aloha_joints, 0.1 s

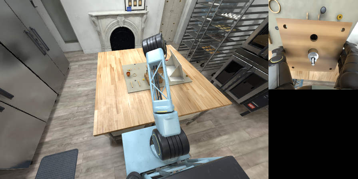R joints 2 53 -32 71 29 63 51, 840 -266 1101, -1 1 -100, 6 -100 -1, 152, tips 0 -102 170, 30 99 172, 0 99 172, -30 99 172. Torso joints 647. Base. Camera 16 186 1794, 62 -14 -77, -22 -98 0
[0.028, 0.932, -0.558, 1.247, 0.503, 1.107, 0.886, 1.00, 0.000, -0.102, 0.170, 0.030, 0.099, 0.172, 0.000, 0.099, 0.172, -0.030, 0.099, 0.172, 0.647, 0.000, 0.000, 0.000]

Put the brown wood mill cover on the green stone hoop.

[0.029, 0.943, -0.552, 1.254, 0.507, 1.087, 0.883, 1.00, 0.000, -0.075, 0.181, 0.030, 0.084, 0.178, 0.000, 0.083, 0.179, -0.030, 0.083, 0.179, 0.647, 0.000, 0.000, 0.000]
